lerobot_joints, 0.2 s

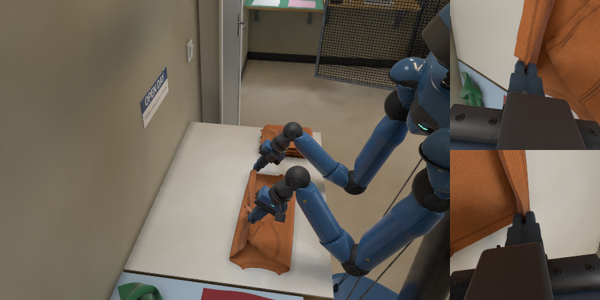R joints 8 8 124 4 -98 -96, 552 -262 56, 56 0 -83, 83 0 56, 5. L joints -20 15 128 -11 -110 -78, 533 96 117, 56 -1 -83, -83 0 -56, 4. Torso joints 547. Base. Camera 467 1012 1023, 14 -81 -57, -98 -17 0
{"right_j1.pos": 7.6, "right_j2.pos": 8.2, "right_j3.pos": 123.6, "right_j4.pos": 4.3, "right_j5.pos": -97.8, "right_j6.pos": -95.7, "right_grip.pos": 5, "left_j1.pos": -19.8, "left_j2.pos": 14.8, "left_j3.pos": 128.4, "left_j4.pos": -11.4, "left_j5.pos": -110.2, "left_j6.pos": -77.5, "left_grip.pos": 5, "t1.pos": 547.0, "forward.pos": 0.0, "left.pos": 0.0, "turn_left.pos": 0.0}

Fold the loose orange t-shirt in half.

{"right_j1.pos": 8.0, "right_j2.pos": 5.3, "right_j3.pos": 125.7, "right_j4.pos": 4.7, "right_j5.pos": -95.0, "right_j6.pos": -96.0, "right_grip.pos": 7, "left_j1.pos": -21.6, "left_j2.pos": 9.5, "left_j3.pos": 132.8, "left_j4.pos": -12.9, "left_j5.pos": -107.5, "left_j6.pos": -76.3, "left_grip.pos": 6, "t1.pos": 547.0, "forward.pos": 0.0, "left.pos": 0.0, "turn_left.pos": 0.0}
